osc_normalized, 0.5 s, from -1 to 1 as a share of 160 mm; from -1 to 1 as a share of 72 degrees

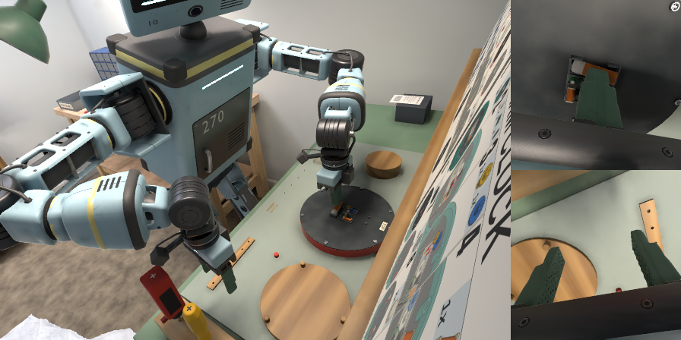R 356 -372 129, -1 0 -100, -99 15 1, 70. L 455 -7 80, 1 -1 -100, 3 100 -1, 0. Base. Camera 722 -583 651, -56 60 -57, 80 58 -18

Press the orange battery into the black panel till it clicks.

[0.000, 0.000, 0.000, 0.000, 0.000, 0.000, -0.27, -0.004, -0.001, -0.015, 0.000, -0.001, -0.003, 0.94, 0.000, 0.000, 0.000]
